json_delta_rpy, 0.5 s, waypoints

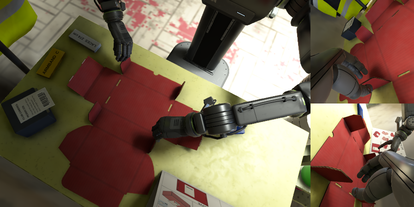R 475 -244 100, 52 0 -85, 17 98 10, 20, tips 12 23 104, 17 56 105, 3 55 105, -10 56 102, -23 58 92. L 632 31 103, 20 -1 -98, -33 94 -8, 20, tips 12 -23 105, 18 -55 105, 3 -56 105, -10 -56 102, -23 -58 92. Base. Camera 786 29 730, -33 -11 -94, -51 86 8

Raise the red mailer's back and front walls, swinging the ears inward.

{"right": {"position": {"x": -12.3, "y": 9.0, "z": -12.0}, "rotation": {"roll": -2.7, "pitch": -4.6, "yaw": 11.4}, "grip": 0.25, "thumb": {"thumb_x": 0.1, "thumb_y": -0.2, "thumb_z": 0.0}, "index": {"index_x": 0.7, "index_y": 0.8, "index_z": 1.0}, "middle": {"middle_x": 0.0, "middle_y": 0.2, "middle_z": 0.1}, "ring": {"ring_x": 0.0, "ring_y": 0.3, "ring_z": 0.0}, "little": {"little_x": 0.1, "little_y": 0.5, "little_z": 0.0}}, "left": {"position": {"x": 10.6, "y": -10.0, "z": -8.0}, "rotation": {"roll": 0.9, "pitch": -2.9, "yaw": -11.4}, "grip": 0.26, "thumb": {"thumb_x": 0.1, "thumb_y": 0.2, "thumb_z": 0.0}, "index": {"index_x": 0.0, "index_y": 0.1, "index_z": 0.0}, "middle": {"middle_x": 0.1, "middle_y": 0.2, "middle_z": -0.4}, "ring": {"ring_x": 0.0, "ring_y": -1.2, "ring_z": 0.0}, "little": {"little_x": 0.0, "little_y": -0.3, "little_z": 0.0}}, "base": {"forward": 0.0, "left": -0.2, "turn_left": 0.0}}
